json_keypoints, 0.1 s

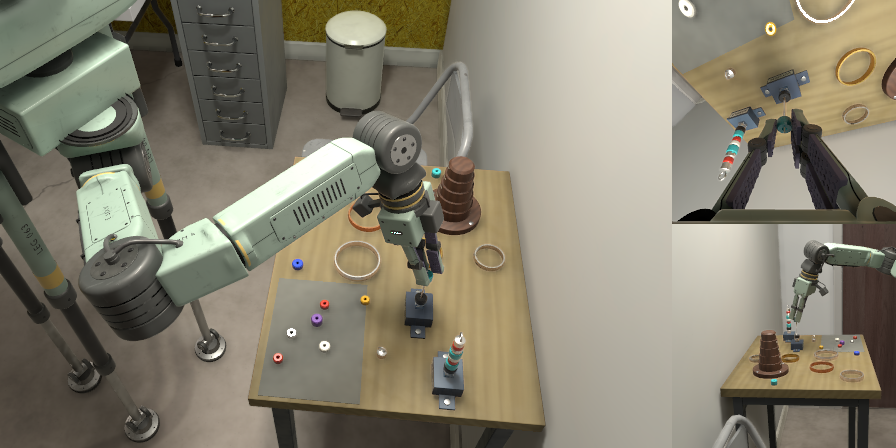R 745 137 128, 34 3 -94, -11 99 0, 18. Base. Camera 911 -391 875, -34 54 -77, 84 54 1
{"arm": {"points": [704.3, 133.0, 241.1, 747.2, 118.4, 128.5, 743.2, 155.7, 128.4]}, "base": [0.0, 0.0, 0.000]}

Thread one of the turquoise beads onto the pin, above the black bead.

{"arm": {"points": [704.2, 132.9, 208.3, 747.0, 120.3, 95.6, 743.3, 153.9, 95.5]}}
